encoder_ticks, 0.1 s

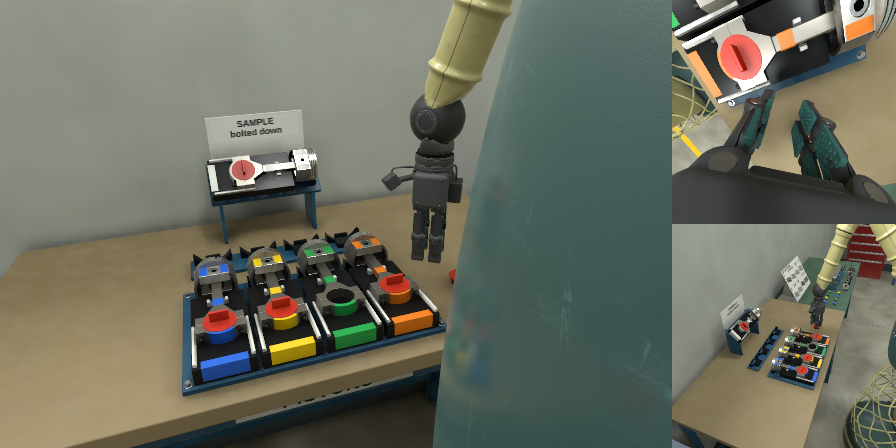R joints 147 13 -2 129 -30 -19 -18, 562 -289 105, 1 1 -100, 61 -79 0, 34. Torso joints 680. Base. Camera 61 227 473, 77 -49 -41, -55 -83 -4
3715,2195,2026,3517,1709,1837,1846,34,680,0,0,2048

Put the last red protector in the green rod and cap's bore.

3714,2190,1984,3505,1782,1842,1931,34,680,0,0,2048
